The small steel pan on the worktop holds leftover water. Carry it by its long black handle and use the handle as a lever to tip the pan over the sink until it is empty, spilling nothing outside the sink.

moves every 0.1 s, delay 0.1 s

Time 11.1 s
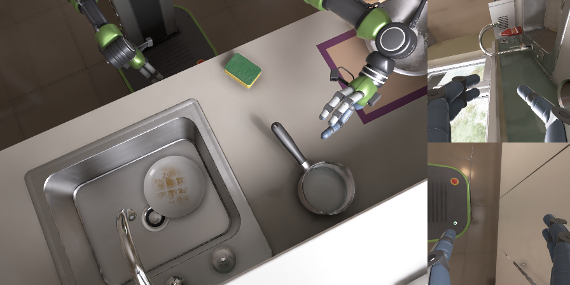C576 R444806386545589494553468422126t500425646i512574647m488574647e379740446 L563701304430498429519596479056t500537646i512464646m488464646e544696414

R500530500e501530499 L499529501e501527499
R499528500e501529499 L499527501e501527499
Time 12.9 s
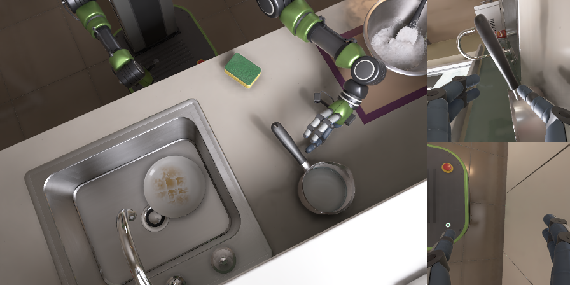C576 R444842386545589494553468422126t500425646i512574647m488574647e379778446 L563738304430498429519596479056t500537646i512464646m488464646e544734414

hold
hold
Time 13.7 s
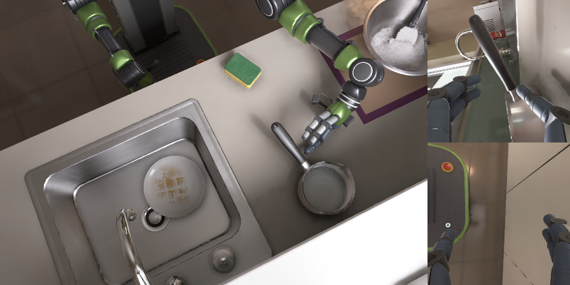C576 R444844386545589494553468422126t500425646i512574647m488574647e379779446 L562739303430498429519596479049t500533646i512468647m488468647e543735413

L483506482t500498500i500502500m500502500
L486505485t500488497i500510498m500510498
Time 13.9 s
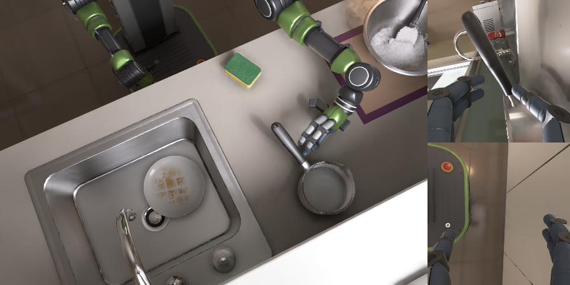C576 R444844386545589494553468422126t500425646i512574647m488574647e379779446 L558740300430498429519596479042t500529645i512470646m488470646e542733411

L490503490t500497500i500503500m500503500
Lt500497500i500502500m500502500
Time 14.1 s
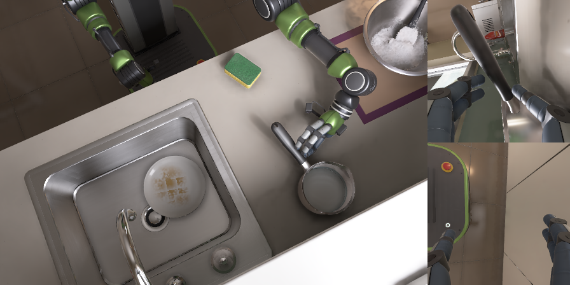C576 R444844386545589494553468422126t500425646i512574647m488574647e379779446 L557741298430498429519596478036t500526645i512473646m488473646e541733410

Lt500493498i500505499m500505499
hold
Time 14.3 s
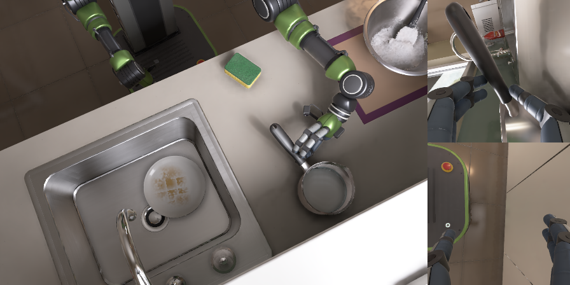C576 R444844386545589494553468422126t500425646i512574647m488574647e379779446 L556741296430498429519596479032t500524645i512475646m488475646e541732410

Lt500488496i500509498m500509498
Lt500486495i500512497m500508498
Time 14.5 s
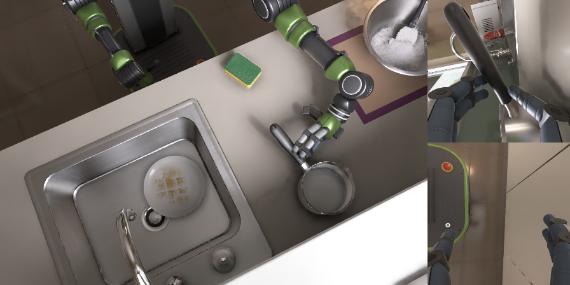C576 R444844386545589494553468422126t500425646i512574647m488574647e379779446 L556742296430498429519596479026t500521644i512476646m488480645e540732410

Lt500484494i500515495m500509497
Lt500483493i500518494m500508497
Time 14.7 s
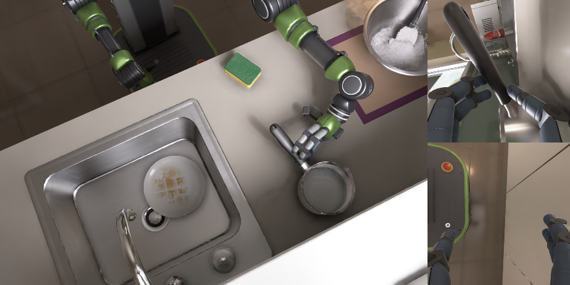C576 R444844386545589494553468422126t500425646i512574647m488574647e379779446 L556742296430498429519596479023t500520643i512476646m488484644e540732410

Lt500481491i500520493m500508497
Lt500480491i500521493
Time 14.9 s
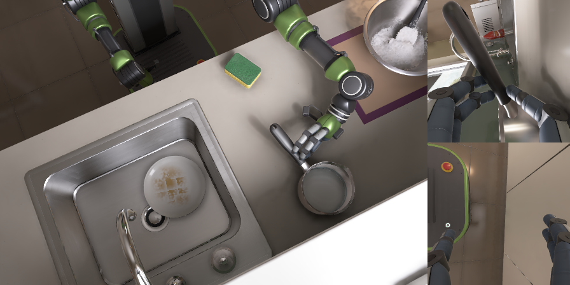C576 R444844386545589494553468422126t500425646i512574647m488574647e379779446 L556742296430498429518596479020t500519643i512476646m488489642e540732410

Lt500477490i500525491m500508497
hold
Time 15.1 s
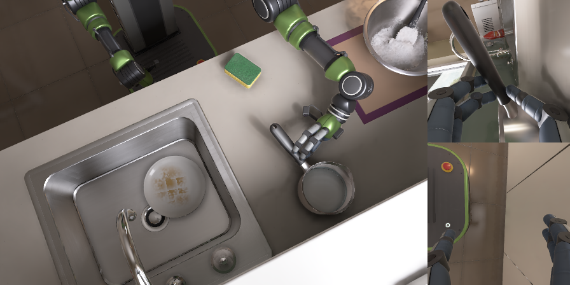C576 R444844386545589494553468422126t500425646i512574647m488574647e379779446 L556742296430498429518596479018t500518643i512476646m488490642e540732410

Li500525491
hold
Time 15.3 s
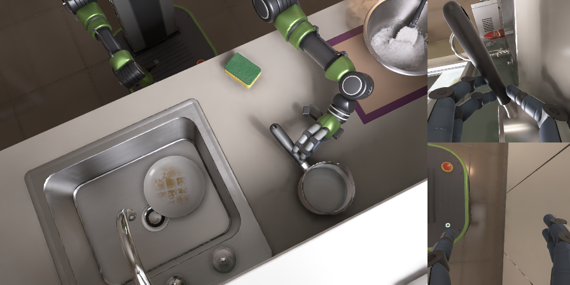C576 R444844386545589494553468422126t500425646i512574647m488574647e379779446 L556742296430498429518596480018t500518643i512477646m488491642e541732410

L499497501
L499496501
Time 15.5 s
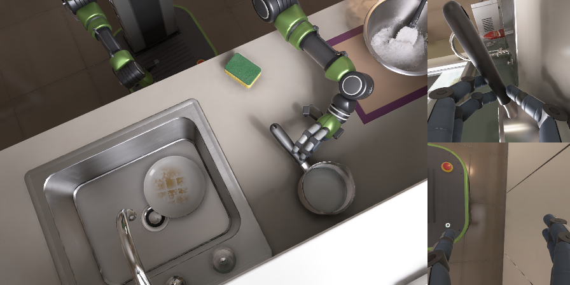C576 R444844386545589494553468422126t500425646i512574647m488574647e379779446 L556742296430498429518596480018t500518643i512477646m488491642e541732410

hold
hold
